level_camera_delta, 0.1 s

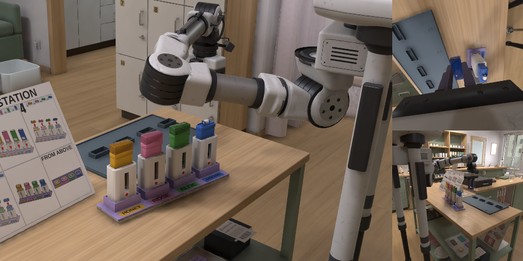R 39 505 1425, -1 100 1, 78 1 -63, 22. Base. Camera 702, 2 39 92, 100 -5 0

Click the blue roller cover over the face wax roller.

R531483461499511499479 B500500500
